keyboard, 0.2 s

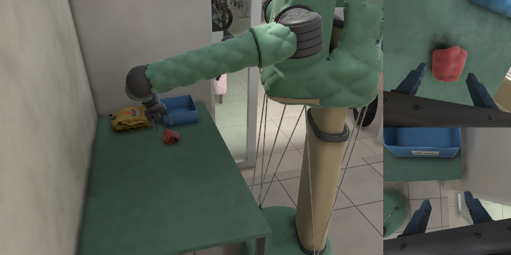R 96 700 1812, -37 92 11, -34 -24 91, 60. L -207 832 1461, 31 95 8, 93 -32 17, 73. Base. Camera 923, -3 50 86, 100 7 0

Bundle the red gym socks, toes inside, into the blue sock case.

L> d8 r3 w1 k2 e1 j6 z4
